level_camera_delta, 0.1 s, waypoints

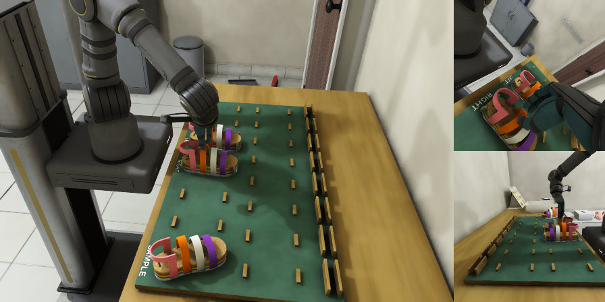R -53 546 747, 0 100 0, 11 0 99, 17, tips 13 25 104, 18 55 105, 3 56 105. Base. Camera 650, 1 61 79, 100 -1 0

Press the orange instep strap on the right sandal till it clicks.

R495490500501499499513t500492501i500506501m500504500 B500500500
